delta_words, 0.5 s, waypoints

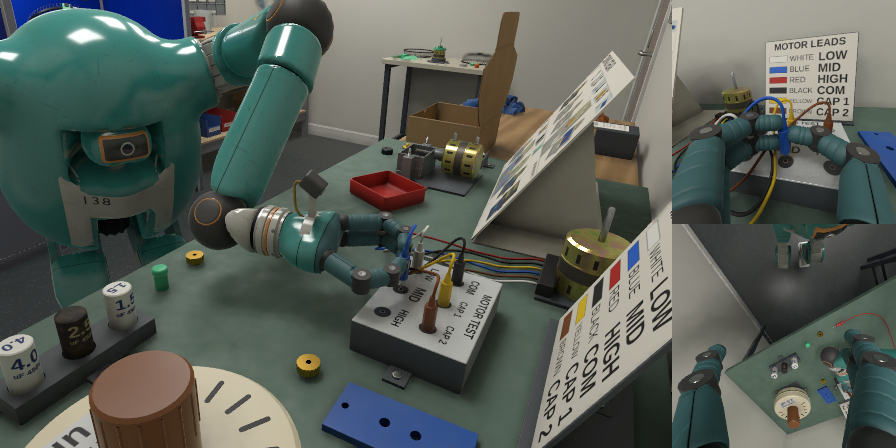R -359 6 575, 0 100 0, 84 0 53, 126, tips 0 -75 146, 12 74 147, -12 74 147. L 95 258 446, 96 3 -29, -29 11 -95, 5, tips 0 12 128, 12 -9 129, -12 -10 130. Base. Camera 338, 2 44 90, 100 -5 0

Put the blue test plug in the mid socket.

L down 9 close 5t500486491i500511494m500512493
